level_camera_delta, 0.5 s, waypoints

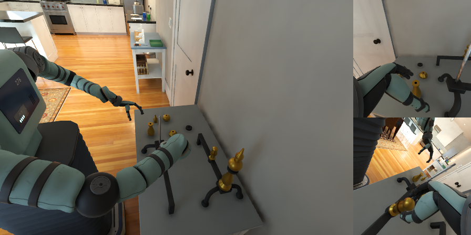R -16 619 450, 0 100 -1, -41 1 91, 38, tips 12 14 104, 18 64 105, 4 65 105. L -198 601 715, 47 77 -44, -68 0 -73, 73, tips 13 3 105, 18 -82 106, 3 -82 106. Base. Camera 1552, 4 64 77, 100 -6 0

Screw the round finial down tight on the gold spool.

R499499502500462500499t500500500i500500500m500500500 L500500501500500500499t500500500i500500500m500500500 B500500500
